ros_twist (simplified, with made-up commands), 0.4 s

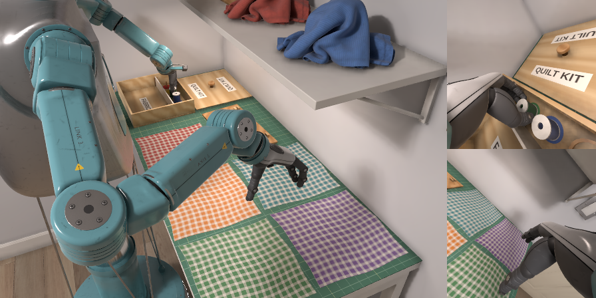R 383 -403 1030, 0 0 -100, 100 0 0, 96, tips 15 -12 123, 21 106 124, 4 106 125. L 426 505 842, 0 2 -100, -38 -93 -2, 31, tips 16 -23 125, 21 -69 126, 4 -69 126. Base. Camera 53 -920 1587, 31 74 -59, 91 -41 -4

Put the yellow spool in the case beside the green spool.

right_twist: {linear: {x: 0.000, y: 0.000, z: 0.000}, angular: {x: 0.00, y: 0.00, z: 0.00}}
right_gripper: {position: 0.096}
right_thumb: {thumb_x: 0.000, thumb_y: 0.000, thumb_z: 0.000}
right_index: {index_x: 0.000, index_y: 0.000, index_z: 0.000}
right_middle: {middle_x: 0.000, middle_y: 0.000, middle_z: 0.000}
left_twist: {linear: {x: -0.001, y: -0.001, z: 0.024}, angular: {x: 0.00, y: 0.00, z: 0.00}}
left_gripper: {position: 0.030}
left_thumb: {thumb_x: 0.000, thumb_y: -0.004, thumb_z: 0.000}
left_index: {index_x: 0.000, index_y: 0.000, index_z: 0.000}
left_middle: {middle_x: 0.000, middle_y: 0.000, middle_z: 0.000}
cmd_vel: {linear: {x: 0.000, y: 0.000}, angular: {z: 0.000}}
